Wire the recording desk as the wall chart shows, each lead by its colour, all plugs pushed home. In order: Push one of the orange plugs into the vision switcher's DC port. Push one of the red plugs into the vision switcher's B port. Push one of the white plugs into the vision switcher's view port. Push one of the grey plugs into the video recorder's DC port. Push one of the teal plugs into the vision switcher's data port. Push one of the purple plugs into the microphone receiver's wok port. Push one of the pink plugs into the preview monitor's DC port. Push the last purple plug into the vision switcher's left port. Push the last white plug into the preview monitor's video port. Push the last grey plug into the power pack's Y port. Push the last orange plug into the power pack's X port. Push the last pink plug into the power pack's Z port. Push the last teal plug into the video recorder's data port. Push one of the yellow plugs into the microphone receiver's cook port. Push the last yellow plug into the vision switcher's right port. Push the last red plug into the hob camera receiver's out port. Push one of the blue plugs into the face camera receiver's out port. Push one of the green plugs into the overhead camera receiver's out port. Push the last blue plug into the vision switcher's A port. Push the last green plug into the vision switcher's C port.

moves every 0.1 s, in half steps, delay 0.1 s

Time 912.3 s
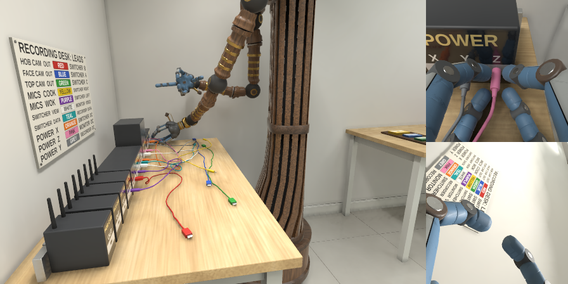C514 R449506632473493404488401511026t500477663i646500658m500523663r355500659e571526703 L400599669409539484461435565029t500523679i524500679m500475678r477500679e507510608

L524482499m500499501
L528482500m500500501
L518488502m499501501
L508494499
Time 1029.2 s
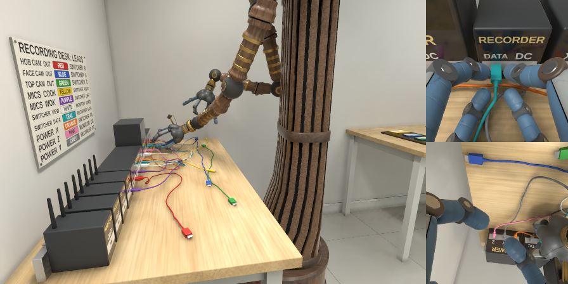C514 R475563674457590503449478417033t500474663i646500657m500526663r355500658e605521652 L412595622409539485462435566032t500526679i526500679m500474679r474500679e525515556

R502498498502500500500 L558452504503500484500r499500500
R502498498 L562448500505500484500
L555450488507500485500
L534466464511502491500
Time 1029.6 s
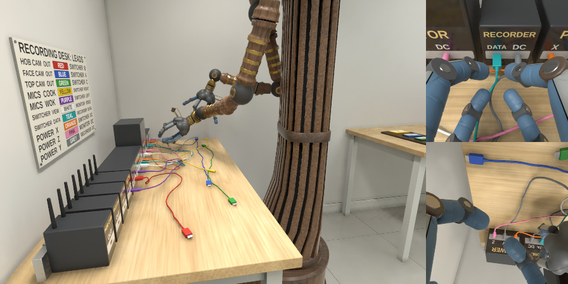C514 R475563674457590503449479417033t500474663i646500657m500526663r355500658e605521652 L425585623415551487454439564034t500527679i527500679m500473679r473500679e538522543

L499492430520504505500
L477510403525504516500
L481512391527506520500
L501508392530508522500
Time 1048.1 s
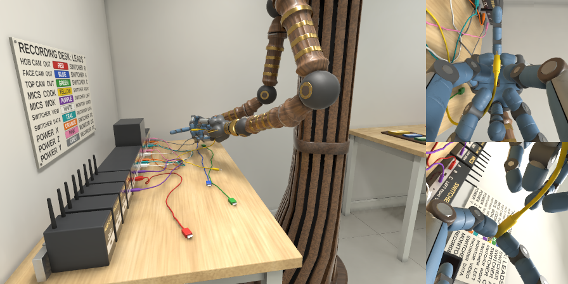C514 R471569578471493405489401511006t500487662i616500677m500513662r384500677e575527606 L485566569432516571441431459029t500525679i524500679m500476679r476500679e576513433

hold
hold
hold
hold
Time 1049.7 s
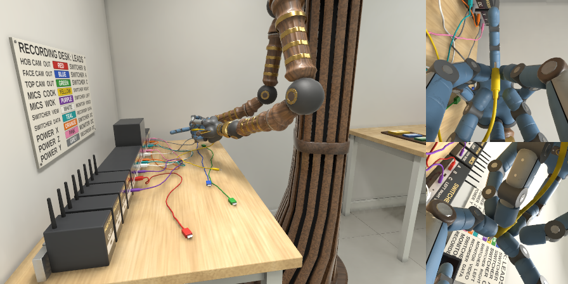C514 R471569577471493404489401511006t500487662i616500677m500513662r384500677e576527606 L477568576432512573443429459029t500525679i524500679m500476679r476500679e568517440

Li495500500m500505500r505500500
Lt500495500i497500500m500506500r506500500
Lt500495500i500500499m500506499r506500499
Lm500506499r506500499
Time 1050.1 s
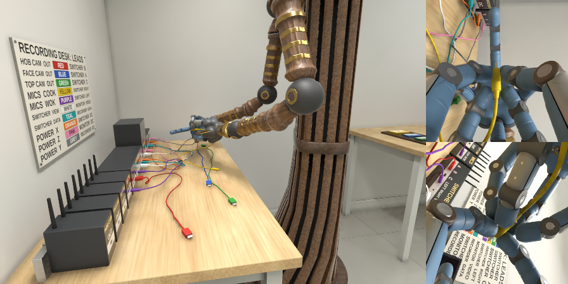C514 R471569578471493404489401511006t500488662i616500677m500513662r384500677e576527606 L477568576432513573443429459018t500519679i521500680m500482679r481500679e568517440

Lt500495500m500506500r506500500
Lt500495500m499500500
Lt500497500m500499499r499500500
Lt500497498i494500498m500508496r506500496
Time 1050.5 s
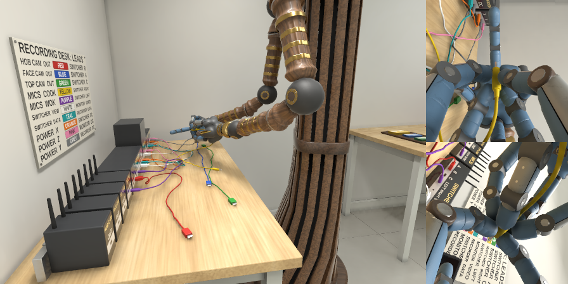C514 R471569578471493404489401511006t500487662i616500677m500513662r384500677e576527606 L477568576432512573443429459010t500515679i522500679m500485680r486500680e568517440

Lt500495495i488500494m500515492r512500492
Lt500492494i485500492m500519490r516500491
Lt500493496i492500496m499514493r511499494
Lt500494497i496500498m498510495r508498496
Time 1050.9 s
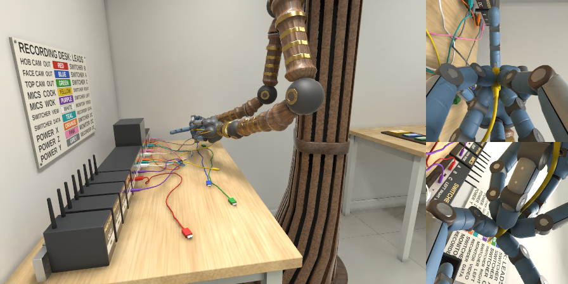C514 R471569577471493404489401511006t500487662i616500677m500513662r384500677e576527606 L477568576432512573443429459008t500514678i516500676m501487678r488501678e568517440

hold
Lm498511494
Lr509498495
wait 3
Rt500502498m500495497
Rt500499500m500499500
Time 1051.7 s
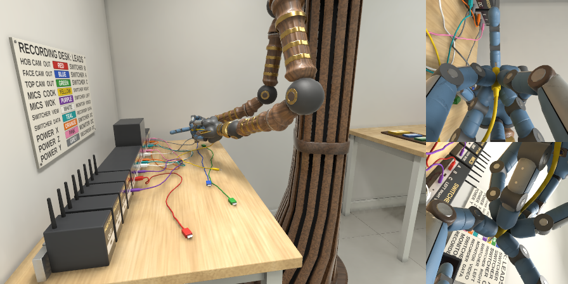C514 R471569577471493404489401511006t500487662i616500677m500513662r384500677e576527606 L477568576432512573443429459008t500514678i516500676m501487679r488501678e568517440

Rm500501500
Rt500499500m500502500
Rt500498499m500503499 Lt500493496i495500497
Rt500497499m500503499 Lm497512493
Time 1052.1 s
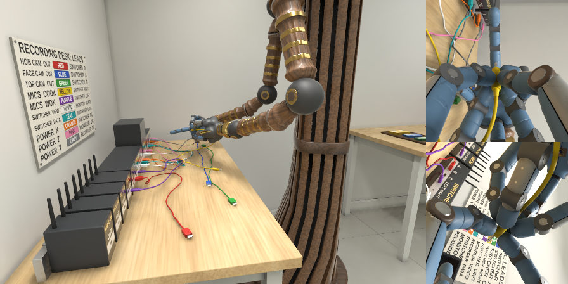C514 R471569578471493404489401511010t500485663i616500677m500514663r384500677e576527606 L477568576432512573443429459008t500514678i516500676m501487679r488501678e568517440

Rt500492500i512500494m500508500r488500494 Li494500497
Ri517500491r483500491
Ri517500490m500505501r483500490
Ri516500489r484500489
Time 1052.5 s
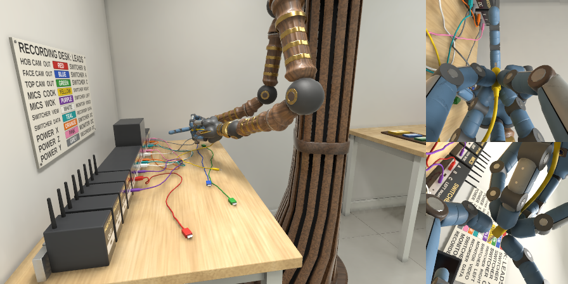C514 R471569577471493404489401511024t500478662i629500671m500521662r371500670e576527606 L477568576432512573443429459008t500514678i516500676m501487679r488501678e568517440

Ri514500489r487500490
Rr490500492
R504500507t500497500i506500495m500504500r494500495
R508500521
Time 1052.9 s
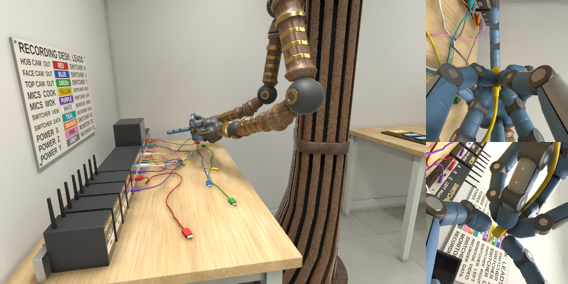C514 R471569578471493404489401511026t500477662i644500659m500522663r357500659e576527606 L477568576432512573443429459008t500514678i516500676m501487679r488501678e568517440

R515502539502500499500 L509508495501498496500
R522502556503500497500 L521524488505496488500
R525504566510502491500 L531540477510490483500
R527504567520506484500 L536550467510484476500
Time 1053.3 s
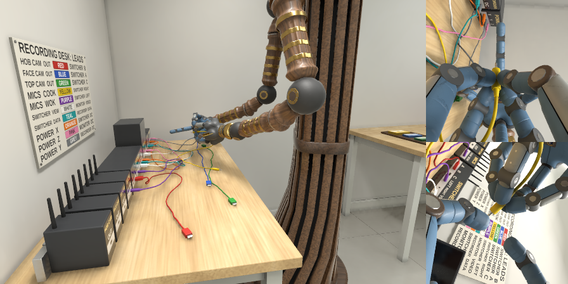C514 R474569588470496405487401509032t500474662i646500658m500526663r355500658e575527607 L480572574431515571439434455008t500514678i516500676m501487679r488501678e569517439

R529502567526508480500 L520548459506478478500t500491495i493500496m497514492r511497494
R528502563526510480500 L493538460500472485500i492500496r512497493
R525504559526510480500 L463522463490470494500
R522504556528512482500 L440508465478474504500m497515491
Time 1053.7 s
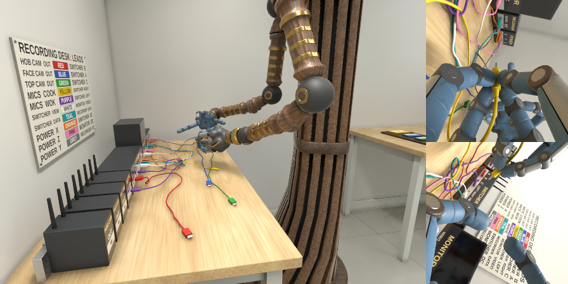C514 R480571604465521409471405490033t500474662i646500658m500526663r355500658e584528607 L479582564420523556443442442007t500514678i516500676m501487679r488501678e579517443

R519504553528514482500 L432498463471480508500
R513504548527514484500 L433494461469484509500
R510504545527514484500 L435494454467486507500
R509502541529516486500 L441496446467488507500
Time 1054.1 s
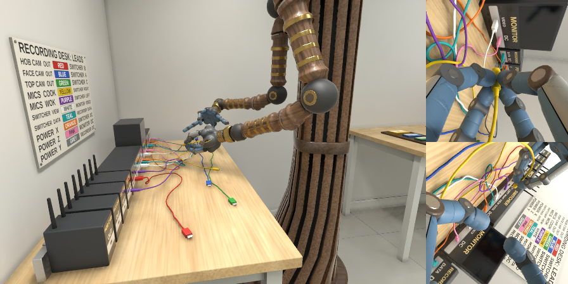C514 R483574615460544420456414475033t500474662i646500658m500526663r355500658e591528606 L464581555413529539453427450007t500514678i515500676m501487678r488501678e585519453

R507502540530516488500 L446500442467492507500
R504504536530516488500 L452502439465494508500
R503506534528516488500 L456504433464494506500
R503506532528518488500 L461506428464496504500
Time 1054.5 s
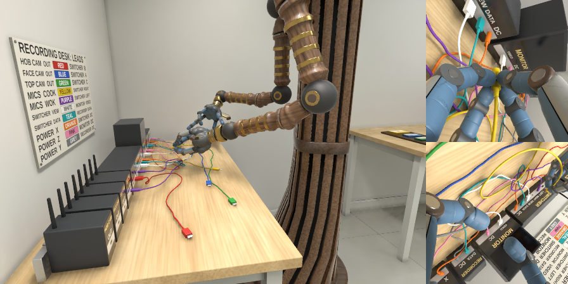C514 R484575624457562435446424464033t500474662i646500658m500526663r355500658e595527605 L454582543410532529459415467007t500514678i515500676m501487678r488501678e585519455

R503506534528518488500 L468506424464496504500
R505506534528520488500 L471508419464498504500
R507504533528522488500 L474510416464498504500
R511506532528522488500 L480510414465500501500
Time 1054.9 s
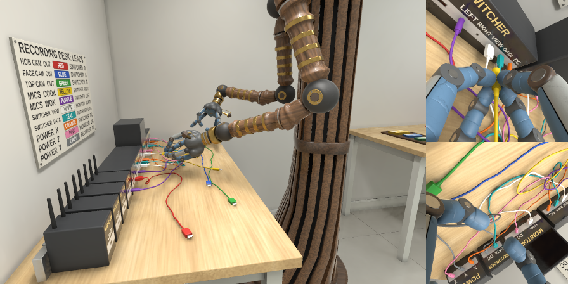C514 R485578633455579458432440458033t500474662i646500658m500526663r355500658e602527604 L446584523408536516462408494007t500514678i515500676m501487678r488501678e586518453

R513506532526522489500 L485510411465500501500m496514492r511497494
R517504531524524491500 L487510408463500502500
R519502532525524491500 L491510407463500500500
R520500534524526491500 L494510404464500498500
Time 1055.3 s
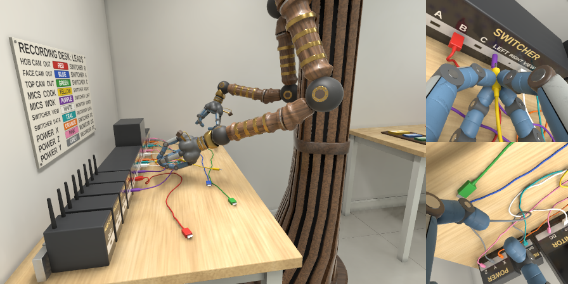C514 R487579640456587479422452461033t500474662i646500658m500526663r355500658e607526603 L443587506408538508463408516007t500514678i515500676m500487678r488501678e587517449

R522498533523526494500 L497510401464502498500
R524494533524526495500 L502508402464502498500
R520492528522524498500 L505506399464502498500
R517490522516518500500 L505506401466502497500
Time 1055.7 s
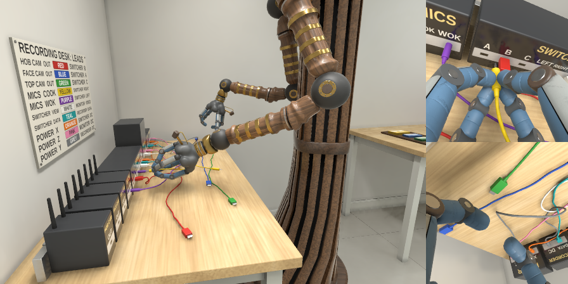C514 R492578649459591503413462469033t500474662i646500658m500526663r355500658e613525601 L442589484409541498462417541007t500514678i515500676m500487678r488501678e588514442

R510494514509510502500 L507506400466502497500
R504498505504504501500 L509504400463502496500
R502500501 L500508417470502496500i491500495m500515491r514499492
L484520444482500497500
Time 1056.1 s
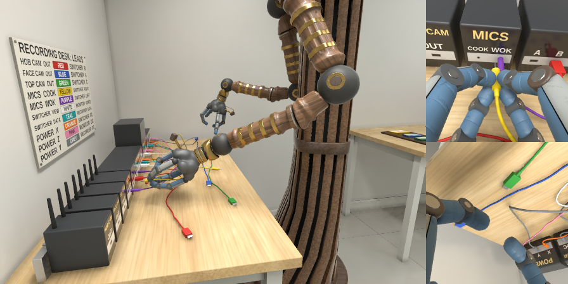C514 R493578651459591511411463473033t500474662i646500658m500526663r355500658e616524600 L443591462410542489461432562007t500514678i515500676m500487678r488501678e589509434

L476524473491500498500
R502500499 L478520489
L487512497
L496504501
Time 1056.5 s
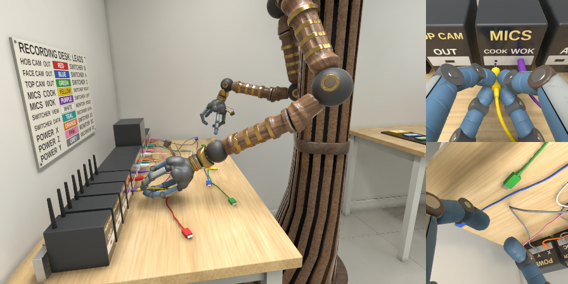C514 R493578651459591511411463473033t500474662i646500658m500526663r355500658e616524600 L438595456410542487460436566007t500514678i515500676m501487678r488501678e585511434

hold
hold
hold
hold
hold
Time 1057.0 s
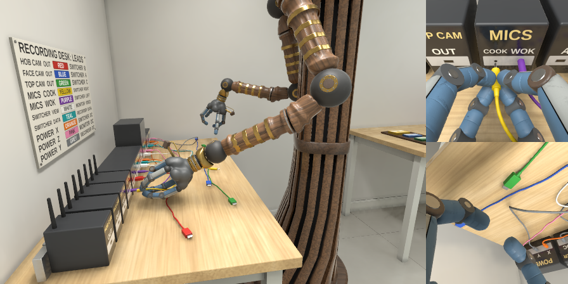C514 R494578651459591511411463473033t500474662i646500658m500526663r355500658e616524600 L438596456410543487460436566007t500514678i515500676m501487678r488501678e584511434

R502500501 L502496501
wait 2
R502498501
hold
L500500500501500502500
L496504499501502504500
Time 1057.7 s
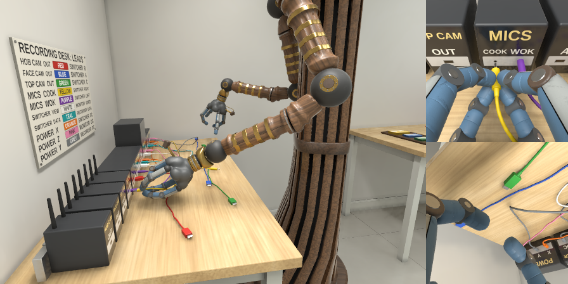C514 R494578651459591511411463473033t500474662i646500658m500526663r355500658e616524600 L438595456410543487460436566007t500514678i515500676m501487678r488501678e584511434

L491510496499502504500
L490512494500504506500
L491512496500504506500
L496508499e497506511
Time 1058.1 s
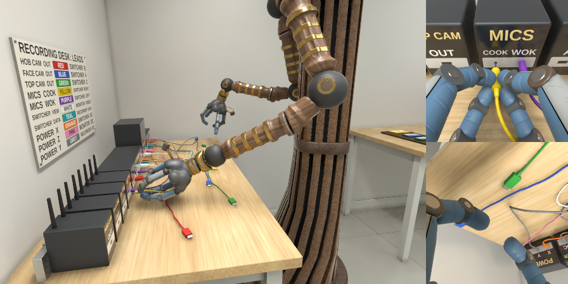C514 R494578651459591511411463473033t500474662i646500658m500526663r355500658e616524600 L436598455409539489464435567007t500514678i515500676m501487678r488501678e583513437

Le500504508
hold
hold
hold
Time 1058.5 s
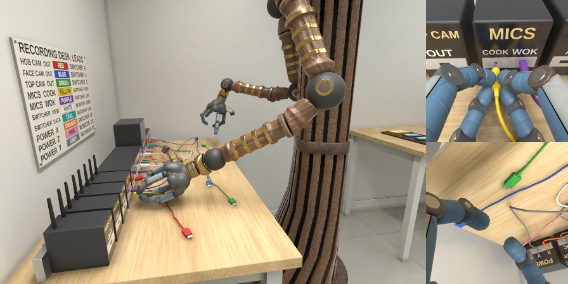C514 R494578651459591511411463473033t500474662i646500658m500526663r355500658e616524600 L435599455408538489465435567007t500514678i515500676m501487678r488501678e583514438

L500500500502500499500
L498504499
L496506499
L496502499
L496498501499500498500
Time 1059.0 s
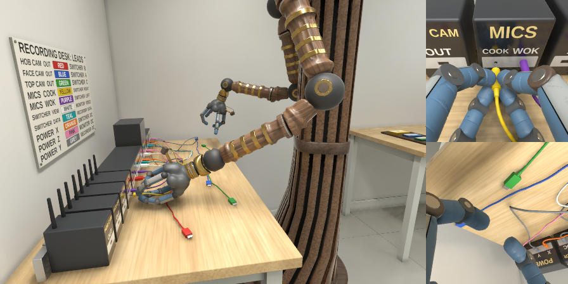C514 R494578651459591511411463473033t500474662i646500658m500526663r355500658e616524600 L434600455408539490465434566007t500514678i515500676m501487678r488501678e582514439

L498498501499500496500
L500498500501500496500
L500498500
hold
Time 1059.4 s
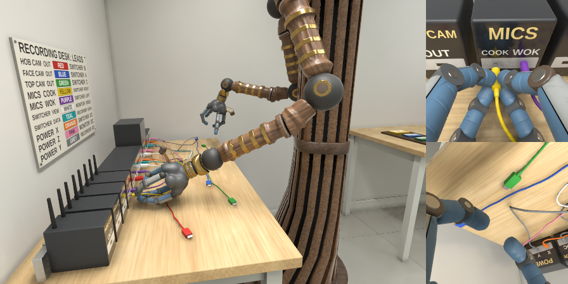C514 R494578651459591511411463473033t500474662i646500658m500526663r355500658e616524600 L433600455409541490463435566007t500514678i515500676m501487678r488501678e581514439

hold
L498500499t500489494i489500493m499517490r516499490
L493502498t500486492i484500490m499522486r520499487
L491502498t500485491m499523486r521499486
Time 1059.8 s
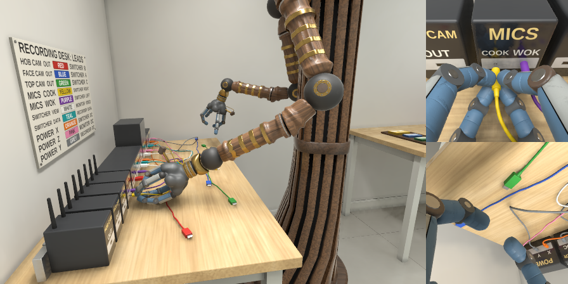C514 R494578651459591511411463473033t500474662i646500658m500526663r355500658e616524600 L433600455409541490463435566007t500514678i515500676m501487678r488501678e581514439

L489500499i484500490
L487500497
L489500497m499523485
L487500497
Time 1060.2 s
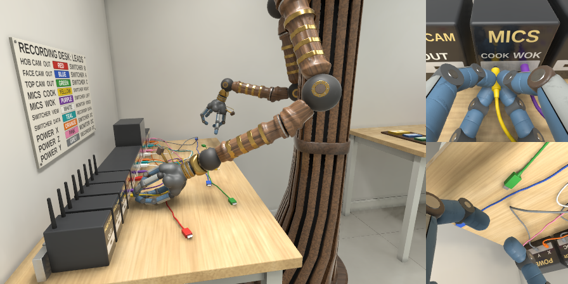C514 R494577652459591511411463473033t500474662i646500658m500526663r355500658e616524600 L432600455409541490463435566006t500513678i515500675m501487678r489501678e580515439

L484500496
hold
L487500497
hold
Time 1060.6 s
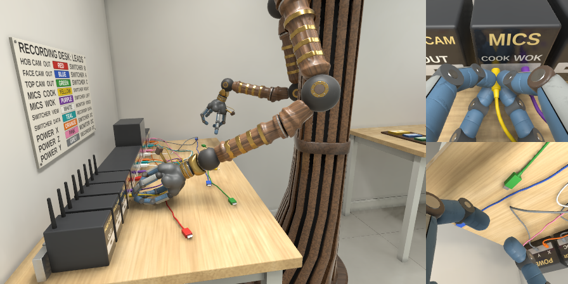C514 R494577652459591511411463473033t500474662i646500658m500526663r355500658e616524600 L431600454409541490463435566006t500513677i515500675m501487678r489501677e579515440

hold
hold
L500500500t500489493i488500493m499519488r517499489
L507498502t500491495i490500495m499516491r514499492
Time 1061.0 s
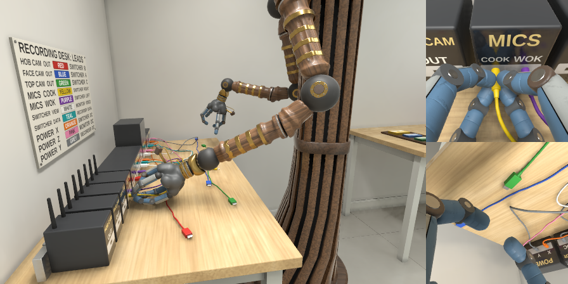C514 R494577652459591511411463473033t500474662i646500658m500526663r355500658e616524600 L430600454409541490463435566006t500513678i515500675m501487678r489501677e579515440

L507498502t500492496i492500496m499514492r512499493
Lt500492496i493500496m499513492r511499493
Lt500496497i496500498m499508495r506499496
L502498501t500503499i502500501m499498498r497499499
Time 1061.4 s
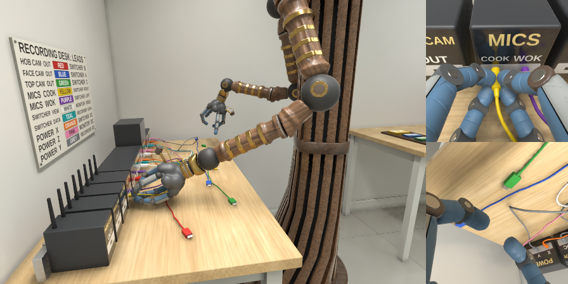C514 R493578651459591511411463473033t500474662i646500658m500526663r355500658e616524600 L431600455409541490463435566007t500514678i516500676m501487678r488501678e579515439

Lt500508501i506500503m499491501r490499501
Lt500508501i507500503m499490501r489499501
Li507500502r490499501
Li503500501m500497500r493499501
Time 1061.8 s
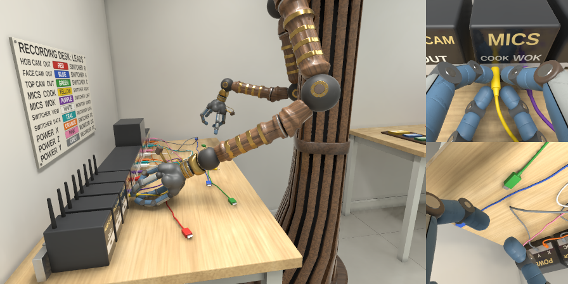C514 R494578651459591511411463473033t500474662i646500658m500526663r355500658e616524600 L431600455409541490463435566025t500522679i522500679m500478679r478500678e579515439

L504496501r495499501
L508494500
L513490501i499500500
L519488503r500500501
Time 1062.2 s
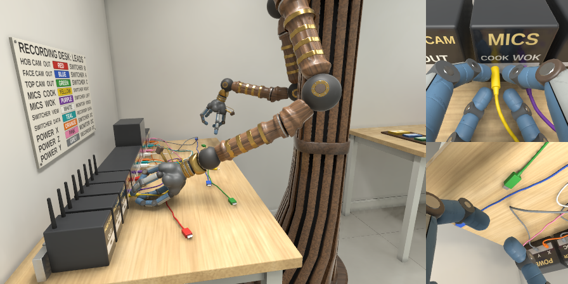C514 R494578651459591511411463473033t500474662i646500658m500526663r355500658e616524600 L432599455409541490463435566026t500523679i523500679m500477679r474500679e580515439

L526484503r501500500
L526482505r502500500
L517488501r502500500
Lr502500500
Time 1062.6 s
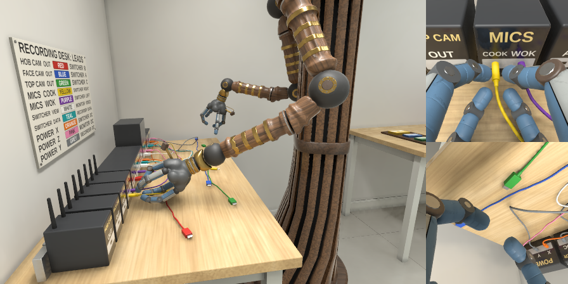C514 R494578651459591511411463473033t500474662i646500658m500526663r355500658e616524600 L436596455409541490463435566026t500523679i523500679m500477679r475500679e584512436

hold
Lr502500499
L502498501
L515488502499500496500
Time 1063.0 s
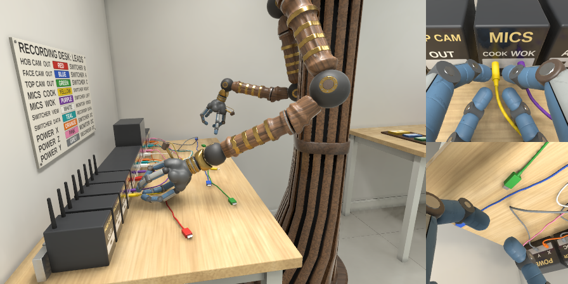C514 R494578651459591511411463473033t500474662i646500658m500526663r355500658e616524600 L436596455409541490463435566026t500523679i523500679m500477679r477500679e584512436

L528476505500500494500
L545464506503500489500
L557454509502500485500
L565448511503502481500
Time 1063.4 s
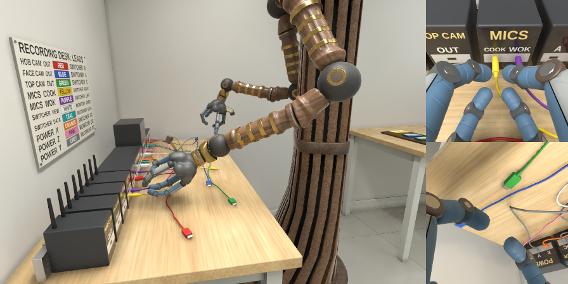C514 R494578651459591511411463473033t500474662i646500658m500526663r355500658e616524600 L444591456412547490458437565026t500523679i523500679m500477679r477500679e587507429

L567444510503502481500
L554450508502500485500
L535462507502500491500
L516478504
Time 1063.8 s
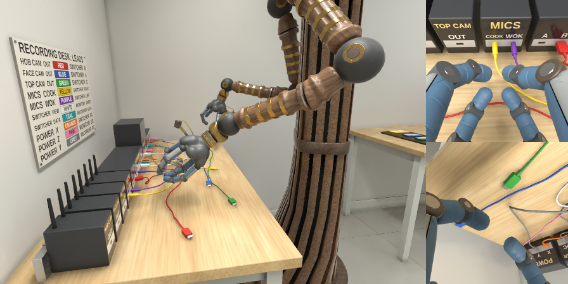C514 R494577651459591511411463473033t500474662i646500658m500526663r355500658e616524600 L456580458419558491451441565026t500523679i523500679m500477679r477500679e590494413

L505492503
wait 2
Rt500499501
Rt500491507i496500503m500509507r504500503
Rt500469516i485500511m500532517r514500511
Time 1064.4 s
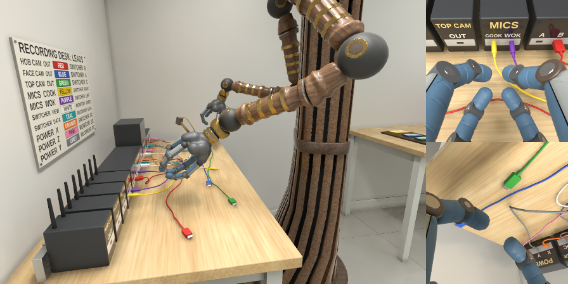C514 R494577651459591511411463473037t500472665i645500658m500528664r355500658e616524600 L458579459419559492451442565026t500523679i523500679m500477679r477500679e591492411

Rt500445518i473500517m500555518r526500517
Rt500433509i470500517m500569509r530500517
Rt500449500i478500511r523500511
Rt500472496m500531496
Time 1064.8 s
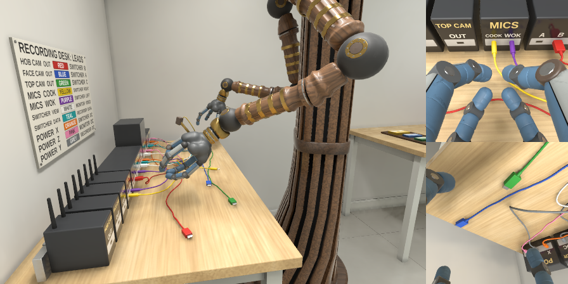C514 R494577651459591511411463473163t500408683i617500676m500590683r383500676e616524600 L458579459419559492451442565026t500523679i523500679m500477679r477500679e591492411

hold
Rt500497499
Rt500498499
Rt500500499 Lt500509503i513500504m500491503r487500505
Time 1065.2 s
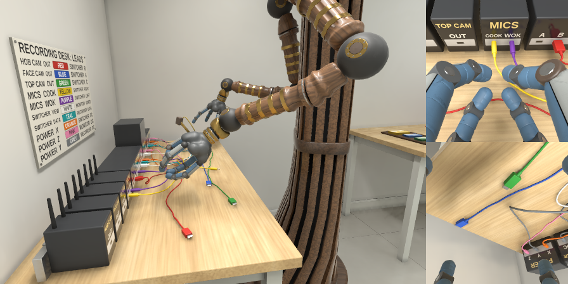C514 R494577651459591511411463473196t500390679i610500679m500609679r390500679e616524600 L458579459419559492451442565026t500523679i523500679m500477679r477500679e591492411

Rt500501500 Lt500534508i545500509m500466508r461500509
Rt500500501 Lt500562506i593500496m500437506r407500497
Lt500562500i597500482m500428498r402500482
Lt500548494i569500477m500444492r428500477
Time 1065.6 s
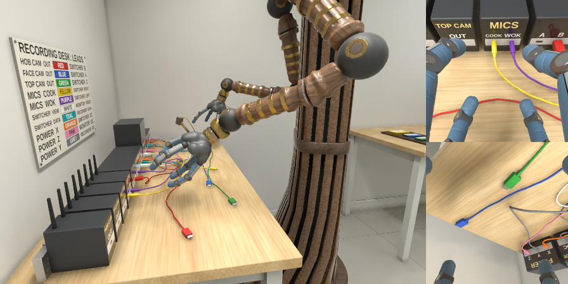C514 R494577651459591511411463473196t500390679i610500679m500610679r390500679e616524600 L458579459419559492451442565118t500571687i587500686m500433687r414500687e591492411

Lt500529493i531500484
Lt500516495i516500489m500488496r484500489
Li513500490r487500490
Rt500501499i499500500m500500499r501500500 Lt500500499m500500499
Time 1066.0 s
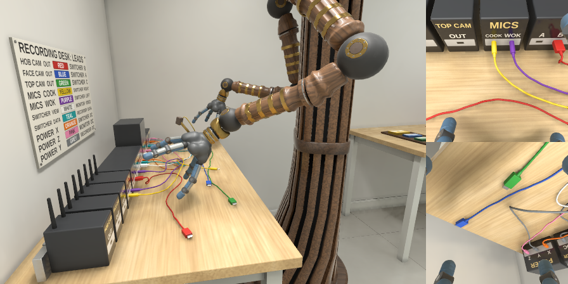C514 R494577651459591511411463473196t500390679i610500679m500610679r390500679e616524600 L458579459419559492451442565195t500610679i641500662m500391679r359500662e591492411

R499498498502500499500t500506499i493500500m500494499r507500500 L493496506504496501500t500487500m500506500
R496496495508496500500t500512500i488500500m500489500r512500500 L481490514511488503500t500486500m500511500
R493494490514492498500t500511500i488500500m500488500r512500500 L469486523518482503500t500489500m500512500
R492492488518490497500t500509500i489500500m500488500r512500500 L462484534522476504500t500494500m500511500
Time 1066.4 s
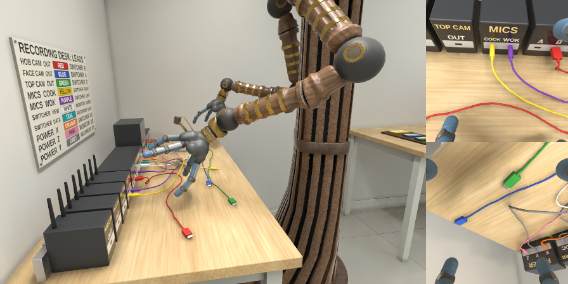C514 R493577650460590515412466468178t500401679i598500679m500599679r402500679e617524600 L454577461419558490447436556175t500596679i646500658m500402679r354500658e590496415

R490490486518488499500t500506500i489500500m500489500r512500500 L458482537524474504500t500495500m500511500
R489488484518486499500t500505500i489500500m500488500r512500500 L458482537526474505500t500496500m500511500e491550563
R489486484521488500500t500506500i489500500m500488500r512500500 L463482537528474505500t500495500m500511500
R487484483521488500500t500507500i488500500m500488500r512500500 L465482539528474505500t500493500m500511500
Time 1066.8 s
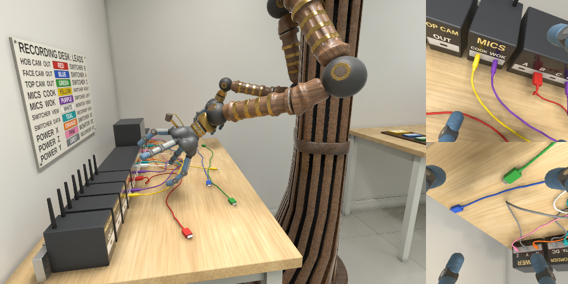C514 R490575648459588523414472457159t500408679i587500679m500586679r414500679e618524601 L445574468420558486441427534158t500591679i646500658m500413679r354500658e588504424

R487482483519488501500t500508500i488500500m500488500r512500500 L467482538526474503500t500492500m500512500
R488482480519488503500t500509500i488500500m500488500r512500500 L469482538526476503500t500492500m500512500
R489482482519488503500t500509500i488500500m500488500r512500500 L472482541528476503500t500492500m500512500
R489480482519486503500t500509500i488500500m500488500r512500500 L474482541527474501500t500492500m500512500
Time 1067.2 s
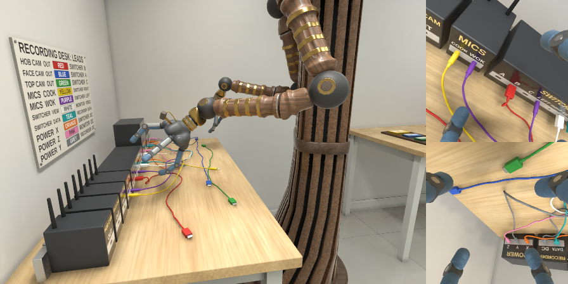C514 R487571644456583533419478445134t500419679i572500679m500572679r429500679e620523602 L438571476421559483439421506134t500581679i646500658m500427679r354500658e584513437

R488478480519486503500t500509500i488500500m500488500r512500500 L476482540527474501500t500492500m500512500
R488478480520488505500t500509500i488500500m500488500r512500500 L478482539527476501500t500492500m500512500
R488476479518488505500t500511500i488500500m500488500r512500500 L482482538527476501500t500491500m500512500
R488476480518488505500t500512500i488500500m500488500r512500500 L482482538529476500500t500489500m500512500
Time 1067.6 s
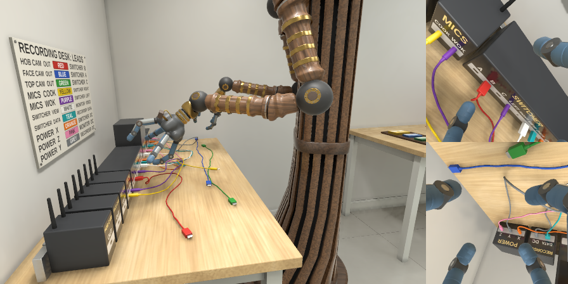C514 R484566640450577540426486435108t500430679i558500679m500557679r443500679e622522603 L432567485424563481441422477110t500571679i646500658m500442679r354500658e579519450

R488476479520486505500t500512500i488500500m500488500r512500500 L484482540529476500500t500488499m500513497
R490478478521486507500t500513500i488500500m500488500r512500500 L487482541527476501500t500488499m500513492
R490476480519488507500t500513500i487500500m500488500r512500500 L488482539527476501500t500487500m500511490
R490476480519488507500t500513500i487500500m500487500r512500500e508496514 L488480539529474498500t500488500m500511487
